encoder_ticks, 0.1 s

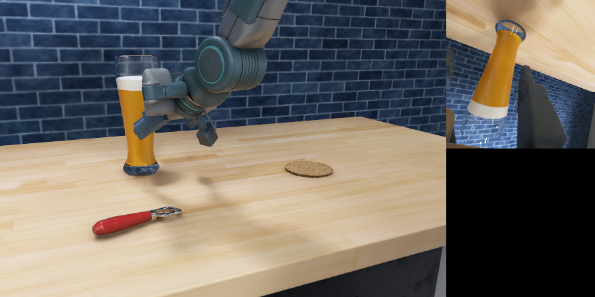R joints -22 60 89 1 -29 -1, 784 307 107, 80 32 -51, -38 93 -1, 90. Torso joints 360. Camera 56 470 269, 88 -39 -26, -40 -92 1
1795,2727,3065,2055,1722,2039,90,360

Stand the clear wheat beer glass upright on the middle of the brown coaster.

1794,2798,2979,2056,1663,2039,90,360
